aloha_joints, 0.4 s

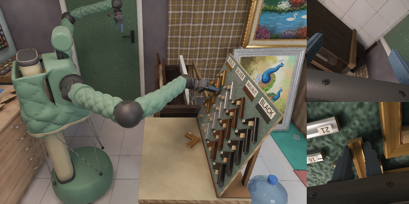R joints -43 106 41 110 26 -59 43, 838 -631 1055, 83 -47 -29, 16 72 -68, 20. L joints 150 60 -120 108 123 -104 45, 609 376 1240, 0 0 -100, 0 100 0, 110. Torso joints 512. Base. Camera -27 -1444 1689, 40 75 -54, 88 -47 -1
[2.618, 1.040, -2.098, 1.885, 2.155, -1.809, 0.780, 1.00, -0.748, 1.858, 0.721, 1.921, 0.452, -1.031, 0.749, 0.18, 0.512, 0.000, 0.000, 0.000]

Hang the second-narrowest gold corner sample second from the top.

[2.619, 1.041, -2.098, 1.886, 2.155, -1.810, 0.780, 1.00, -0.765, 1.869, 0.716, 1.898, 0.440, -1.011, 0.767, 0.00, 0.512, 0.000, 0.000, 0.000]
